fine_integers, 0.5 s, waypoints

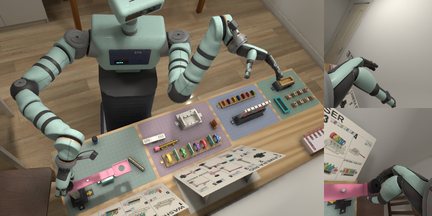R 654 -257 257, 0 -2 -100, 91 -42 1, 39, tips 13 14 104, 17 66 106, 3 64 105. L 492 348 660, 99 -6 -12, -7 -100 -3, 81, tips 13 10 103, 18 -89 104, 3 -89 105. Base. Camera 854 -74 1172, -46 19 -87, 13 98 14
65429,-25712,25693,26336,16741,-197,3876,1311,1392,10439,1716,6616,10565,296,6440,10529,49164,34757,65955,23395,-1118,20665,8060,1269,1027,10333,1784,-8897,10428,340,-8946,10526,0,0,0

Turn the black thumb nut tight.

65448,-25798,25644,14886,27505,-230,3917,1313,1385,10438,1724,6536,10564,297,6468,10525,49179,34719,65957,23363,-1086,20649,8060,1268,1024,10334,1784,-8896,10429,340,-8945,10527,-17,36,-1
